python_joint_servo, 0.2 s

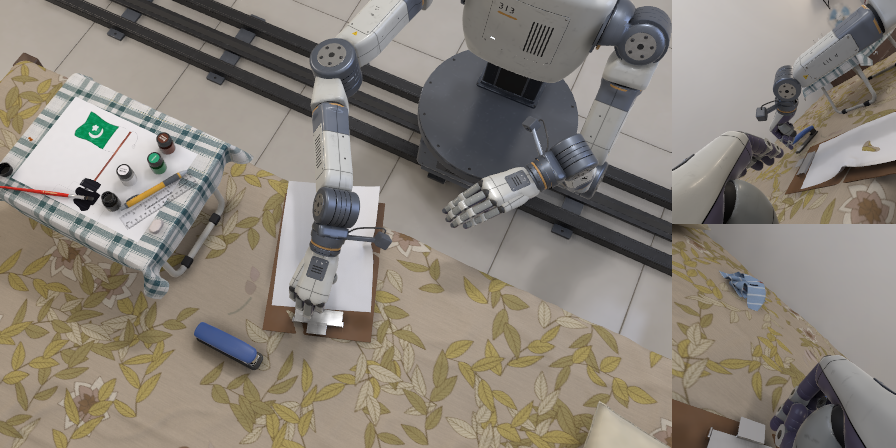R joints 84 17 -78 49 -127 47 -147, 832 -125 606, 26 4 -97, 96 12 26, 0, tips 21 44 81, 18 44 123, 6 44 75, -10 40 66, -22 39 60. L joints 25 5 -9 130 -145 82 173, 526 57 662, 44 -37 -82, -63 52 -57, 96, tips 15 12 123, 21 -106 124, 4 -107 126, -13 -107 121, -27 -101 104. Torso joints 283. Camera 1127 91 1876, -34 -20 -92, -46 89 -2
right.servo_j([1.463, 0.297, -1.367, 0.851, -2.208, 0.817, -2.560])
right.gripper.move(0.000)
right.move_thumb(0.021, 0.044, 0.081)
right.move_index(0.018, 0.044, 0.123)
right.move_middle(0.006, 0.044, 0.075)
right.move_ring(-0.010, 0.040, 0.066)
right.move_little(-0.022, 0.039, 0.060)
left.servo_j([0.442, 0.087, -0.157, 2.267, -2.534, 1.434, 3.013])
left.gripper.move(0.096)
left.move_thumb(0.015, 0.012, 0.123)
left.move_index(0.021, -0.106, 0.124)
left.move_middle(0.004, -0.107, 0.126)
left.move_ring(-0.013, -0.107, 0.121)
left.move_little(-0.027, -0.101, 0.104)
torso.move(0.283)

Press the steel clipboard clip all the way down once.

right.servo_j([1.482, 0.414, -1.344, 1.098, -2.248, 0.942, -2.462])
right.move_thumb(0.021, 0.044, 0.080)
right.move_index(0.017, 0.048, 0.124)
right.move_ring(-0.010, 0.040, 0.067)
left.servo_j([0.444, 0.087, -0.158, 2.267, -2.535, 1.436, 3.015])
left.move_thumb(0.015, 0.012, 0.124)
left.move_middle(0.004, -0.106, 0.126)
left.move_ring(-0.013, -0.106, 0.121)
left.move_little(-0.028, -0.104, 0.102)
torso.move(0.282)
